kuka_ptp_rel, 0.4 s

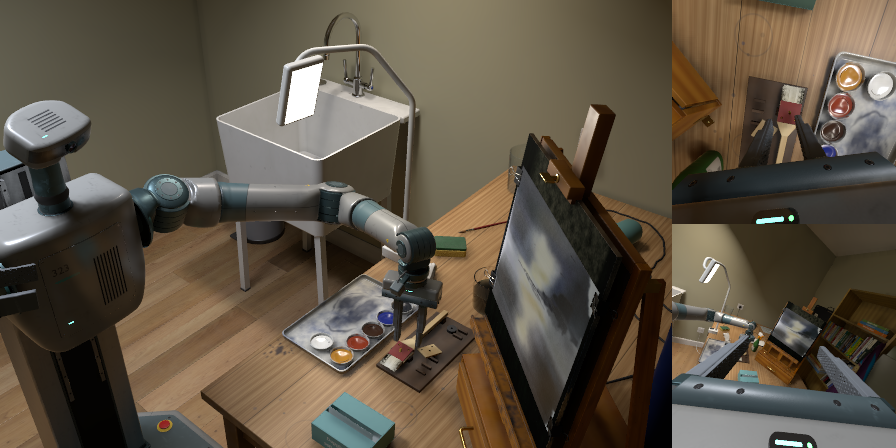R joints 70 54 -1 121 -66 71 -10, 459 -235 597, 42 91 -7, 87 -37 33, 128. L joints 61 62 -51 91 -101 100 -49, 599 497 68, 2 -5 -100, -95 -32 0, 40. Torso joints 602. Base. Camera 1231 -493 1147, -55 63 -54, 76 65 -1

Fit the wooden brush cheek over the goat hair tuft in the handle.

L: PTP_REL {A1 -1.20, A2 0.97, A3 2.98, A4 -3.72, A5 0.59, A6 -3.89, A7 16.92}
L: GRIP(56.8)
